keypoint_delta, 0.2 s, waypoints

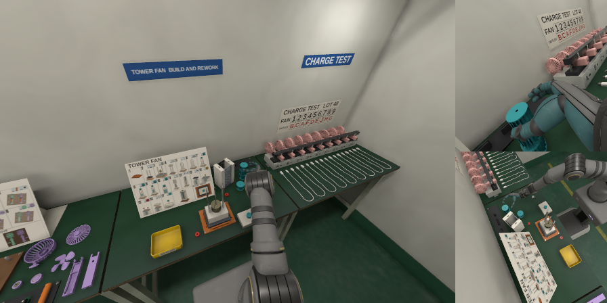R 130 664 718, -74 31 60, 63 -2 78, 63, tips 13 1 105, 20 77 105, 5 77 105. Base. Camera 776, 0 60 80, 100 0 0

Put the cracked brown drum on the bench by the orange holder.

R504493433486498446461499473t500499500i500500500m500501500 B500500500
